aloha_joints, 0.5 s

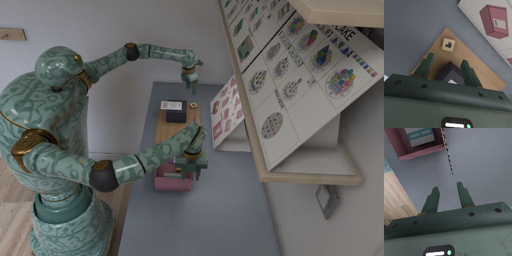R joints 115 31 -92 67 140 -117 -13, 627 -219 192, 1 6 -100, 100 -2 1, 40. L joints 120 51 -114 58 127 -93 60, 635 489 132, 15 8 -99, 46 -89 0, 60. Torso joints 223. Base. Camera 584 -935 993, 4 78 -62, 100 0 6
[2.093, 0.890, -1.997, 1.017, 2.221, -1.618, 1.055, 0.55, 2.016, 0.544, -1.613, 1.175, 2.442, -2.040, -0.230, 0.36, 0.223, 0.000, 0.000, 0.000]

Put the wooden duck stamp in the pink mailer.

[1.870, 0.808, -1.985, 0.837, 2.171, -1.398, 0.897, 0.55, 2.014, 0.545, -1.613, 1.176, 2.441, -2.039, -0.231, 0.36, 0.224, 0.000, 0.000, 0.000]
